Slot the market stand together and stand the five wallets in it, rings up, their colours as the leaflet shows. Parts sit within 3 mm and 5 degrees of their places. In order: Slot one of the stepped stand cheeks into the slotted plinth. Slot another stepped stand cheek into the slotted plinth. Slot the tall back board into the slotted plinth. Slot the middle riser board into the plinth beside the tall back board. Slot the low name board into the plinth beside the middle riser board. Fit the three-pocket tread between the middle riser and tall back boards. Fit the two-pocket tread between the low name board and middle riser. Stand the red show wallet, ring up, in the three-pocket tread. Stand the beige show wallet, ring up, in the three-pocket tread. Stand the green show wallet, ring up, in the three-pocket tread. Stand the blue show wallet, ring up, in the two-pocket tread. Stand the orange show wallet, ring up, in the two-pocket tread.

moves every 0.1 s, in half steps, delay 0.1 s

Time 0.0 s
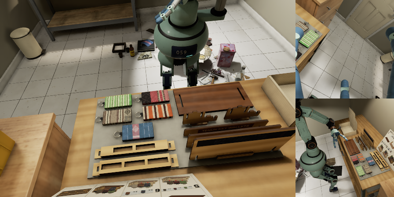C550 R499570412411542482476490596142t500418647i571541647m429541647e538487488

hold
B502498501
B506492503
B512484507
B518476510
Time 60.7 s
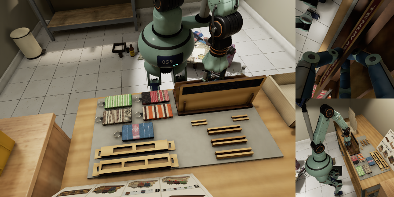C550 R555638383500600502508502400000t500489645i505504645m495504645e534501423

R500522500
hold
hold
hold
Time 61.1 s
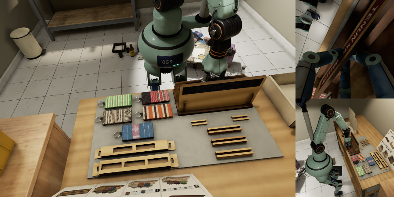C550 R555640383499600502508502400000t500489645i504504645m495504645e535502422

hold
hold
R499488498
R500472500498500501500
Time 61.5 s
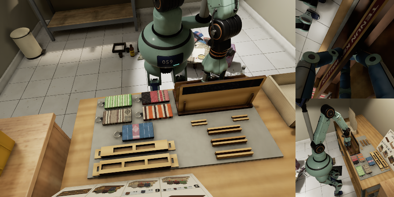C550 R555640384499600502508502400000t500489645i505504645m495504645e535502422

R499468503489500501500
R497472503482500499500
R499482503487500500500
hold
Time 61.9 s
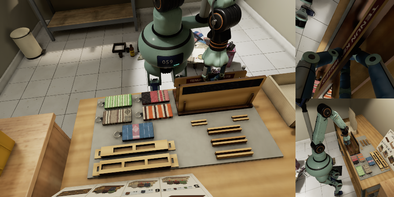C550 R554634384500600494508495400000t500489645i504504645m495504645e532498429

hold
hold
R498502501509500500500
R497504499515498500500
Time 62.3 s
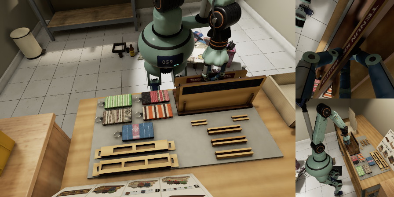C550 R554633384499600493508493401000t500489645i505504645m495504645e532497430

R499504498511498499500
hold
hold
hold
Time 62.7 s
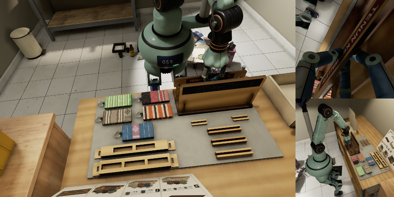C550 R554634384500600500509500400000t500489645i504504645m495504645e532498427

R498502501500502500500
R496506502
R498508501
R500508500
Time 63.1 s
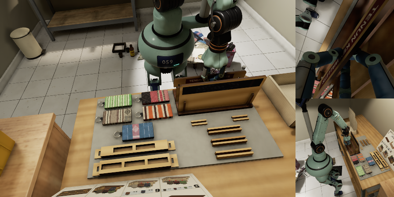C550 R554635384500600500508500400000t500489645i504504645m495504645e532498427

R500508500
R500510500
R500512500
R500514500
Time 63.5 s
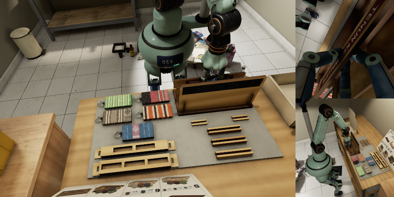C550 R554637384500600500508500400000t500489645i504504645m495504645e533499425

R498514501
R498510501
R500512500
R499514498
